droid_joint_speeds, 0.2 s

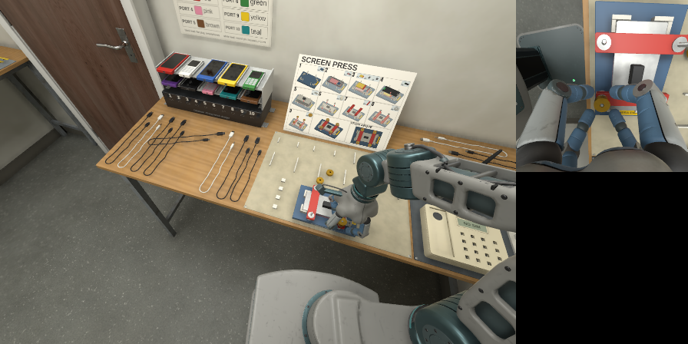R joints 88 -113 7 128 0 45 79, 335 -40 57, 0 0 -100, 59 -81 0, 41, tips 0 -30 158, 30 0 157, 0 30 158, -30 0 158. Torso joints 529. Base. Camera 13 173 690, 59 8 -80, 13 -99 0

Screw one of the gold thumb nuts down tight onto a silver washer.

[-0.30, 0.24, -0.13, 0.16, -0.01, 0.01, -2.12, 0.74, 0.000, 0.000, 0.000, 0.000, 0.000, 0.000, 0.000, 0.000, 0.000, 0.000, 0.000, 0.000, 0.000, 0.000, 0.000, 0.00]
